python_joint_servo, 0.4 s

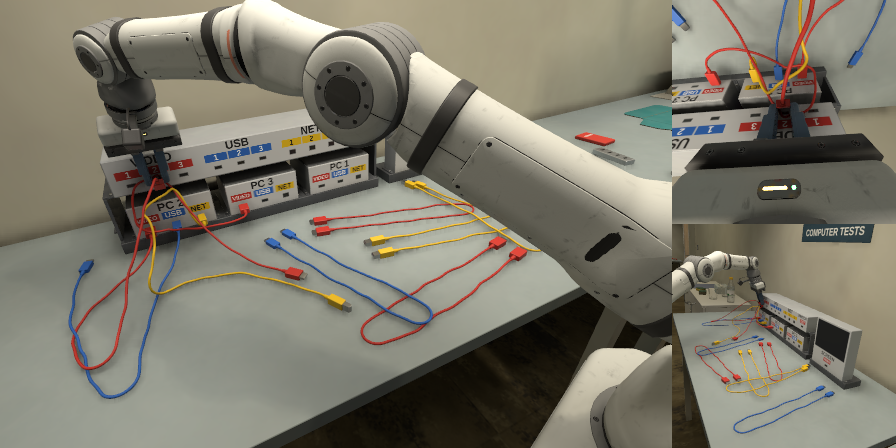R joints -20 57 35 -11 72 37, 816 227 152, 33 -8 -94, 27 96 1, 18. Torso joints 404. Camera 141 381 412, 65 -55 -53, -67 -74 -5
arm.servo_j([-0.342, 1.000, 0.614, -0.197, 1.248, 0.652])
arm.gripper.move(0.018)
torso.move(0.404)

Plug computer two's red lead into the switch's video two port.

arm.servo_j([-0.343, 0.989, 0.631, -0.189, 1.259, 0.654])
arm.gripper.move(0.010)
